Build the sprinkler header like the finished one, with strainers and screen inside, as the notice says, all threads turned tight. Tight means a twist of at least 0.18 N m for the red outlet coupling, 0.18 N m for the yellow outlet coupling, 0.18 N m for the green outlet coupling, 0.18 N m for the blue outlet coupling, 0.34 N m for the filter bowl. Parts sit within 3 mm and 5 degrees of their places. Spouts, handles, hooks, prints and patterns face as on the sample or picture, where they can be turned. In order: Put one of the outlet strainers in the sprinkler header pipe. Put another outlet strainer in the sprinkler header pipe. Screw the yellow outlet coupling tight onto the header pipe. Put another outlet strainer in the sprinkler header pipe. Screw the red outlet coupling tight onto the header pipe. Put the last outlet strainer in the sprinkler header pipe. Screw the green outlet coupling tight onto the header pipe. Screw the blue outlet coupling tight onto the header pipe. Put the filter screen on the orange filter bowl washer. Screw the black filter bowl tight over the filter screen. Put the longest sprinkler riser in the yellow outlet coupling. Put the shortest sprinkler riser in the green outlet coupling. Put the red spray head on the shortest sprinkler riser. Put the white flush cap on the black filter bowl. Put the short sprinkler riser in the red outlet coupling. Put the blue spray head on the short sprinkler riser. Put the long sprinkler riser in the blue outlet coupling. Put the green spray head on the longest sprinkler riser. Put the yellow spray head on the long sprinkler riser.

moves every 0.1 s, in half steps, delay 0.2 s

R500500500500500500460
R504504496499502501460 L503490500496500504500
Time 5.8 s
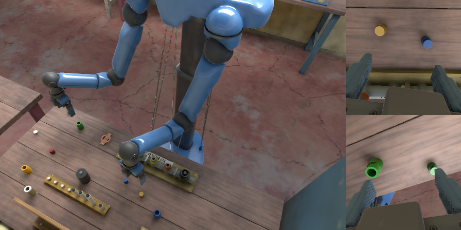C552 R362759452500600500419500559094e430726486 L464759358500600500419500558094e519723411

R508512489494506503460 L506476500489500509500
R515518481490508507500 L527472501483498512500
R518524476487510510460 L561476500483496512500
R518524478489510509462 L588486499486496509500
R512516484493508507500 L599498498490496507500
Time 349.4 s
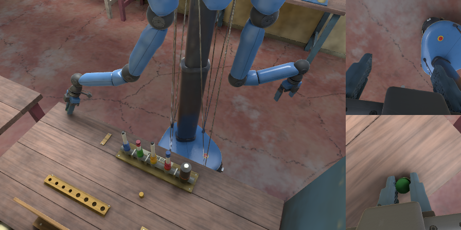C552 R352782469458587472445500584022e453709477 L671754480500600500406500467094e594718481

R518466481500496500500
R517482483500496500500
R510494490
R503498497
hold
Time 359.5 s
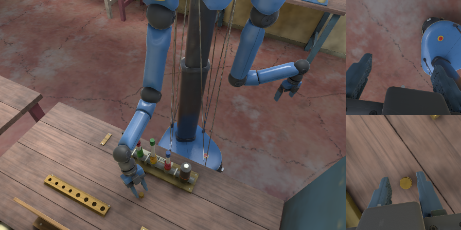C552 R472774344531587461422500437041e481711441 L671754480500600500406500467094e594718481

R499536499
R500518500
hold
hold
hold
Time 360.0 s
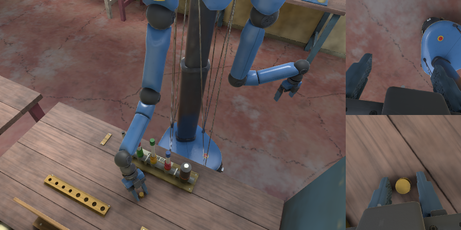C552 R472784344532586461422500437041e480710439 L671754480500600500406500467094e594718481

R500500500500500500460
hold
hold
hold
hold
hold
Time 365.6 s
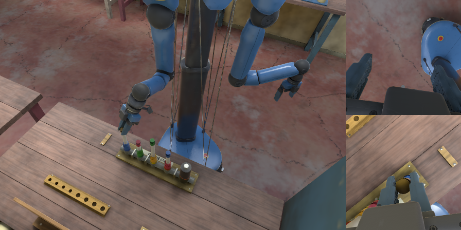C552 R448733401458586471443500582022e497717486 L671754480500600500406500467094e594718481

R500510500
R500518500504500496500
R500526500506500494500
R500532500506500491500
R501534501506500491500
R501536501
hold
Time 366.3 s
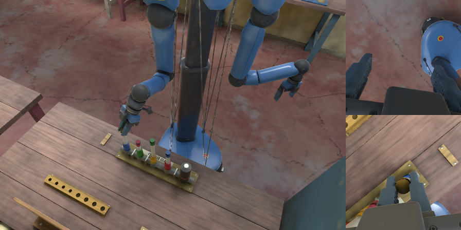C552 R448734401460587472443500582022e497717485 L671754480500600500406500467094e594718481

hold
hold
R500512500503498500500
R500500500500498503500
R499496499500500503500
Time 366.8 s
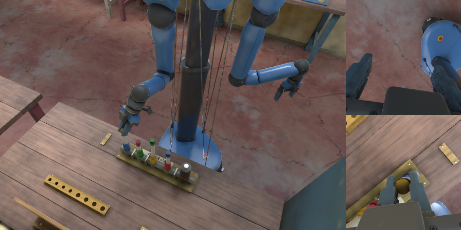C552 R448735401460587472443501582022e497717486 L671754480500600500406500467094e594718481

hold
R500496500499500501500
hold
hold
hold
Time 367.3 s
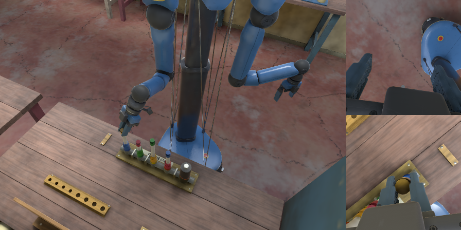C552 R448735401459587472443500582022e497717486 L671754480500600500406500467094e594718481

R500496500500500500529
hold
hold
R500496500499500501500
hold
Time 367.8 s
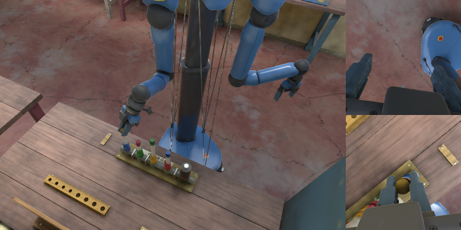C552 R448735401459587472443500582022e497717486 L671754480500600500406500467094e594718481

hold
R501502501
hold
R500498500
R500478500
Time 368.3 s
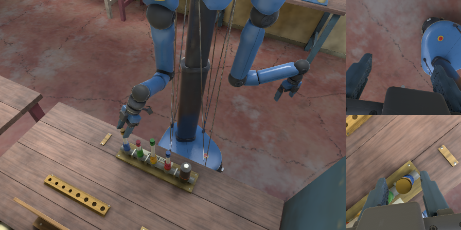C552 R448735401459587471443500582051e497717486 L671754480500600500406500467094e594718481

R497454503
R485434507
R468428513
R447442526
R426462537
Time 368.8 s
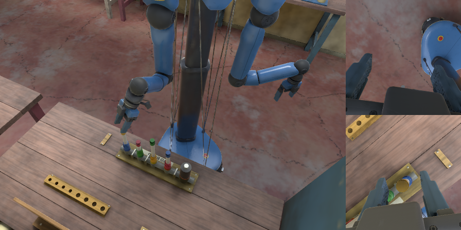C552 R446723402459586471443500582051e495718481 L671754480500600500406500467094e594718481

R416480541
R414492542
R417500542
R421506538
R437506531
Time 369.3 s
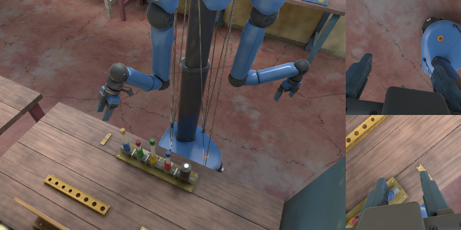C552 R425716413459587471443500582051e491718472 L671754480500600500406500467094e594718481

R457506522
R479502510
R494500503
hold
hold
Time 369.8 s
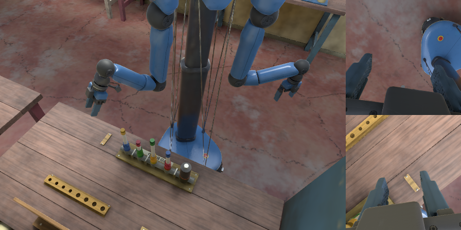C552 R412717419459587471443500582051e487718470 L671754480500600500406500467094e594718481

hold
hold
hold
hold
hold
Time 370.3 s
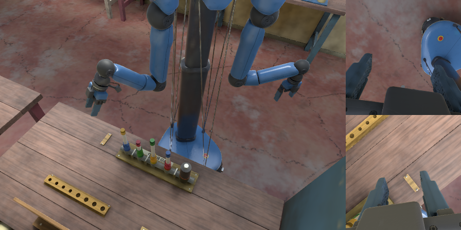C552 R412717419459587471443500582051e487718470 L671754480500600500406500467094e594718481

hold
hold
hold
hold
hold
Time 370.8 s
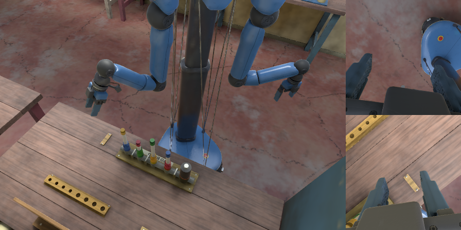C552 R412717419459587471443500582051e487718470 L671754480500600500406500467094e594718481

done
